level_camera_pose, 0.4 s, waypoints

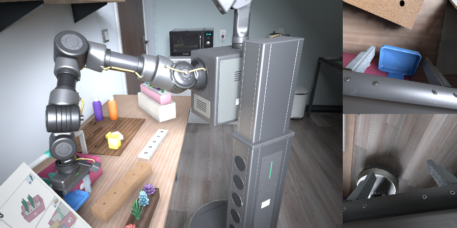R 434 569 1584, 0 100 0, 90 0 44, 110. L -321 554 607, 0 100 0, -32 0 -95, 102. Camera 604, -2 40 92, 100 4 0
R609642646500600500590500544110 L420639402500600500468500405102

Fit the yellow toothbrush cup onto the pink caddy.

L415605416500600500431500428102
